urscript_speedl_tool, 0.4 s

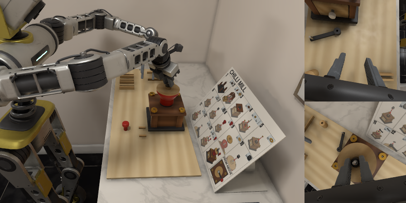R 96 493 823, 30 88 36, 76 1 -65, 19. L 12 592 1031, -3 88 -47, -100 0 7, 44. Camera 706, 3 58 81, 100 -6 0

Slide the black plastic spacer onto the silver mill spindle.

speedl(in_tool([-0.001, 0.000, 0.001, 0.00, 0.00, 0.00]), a=5) # right
rq_move(158) # right
speedl(in_tool([0.000, 0.000, 0.000, 0.00, 0.00, 0.00]), a=5) # left
rq_move(153) # left
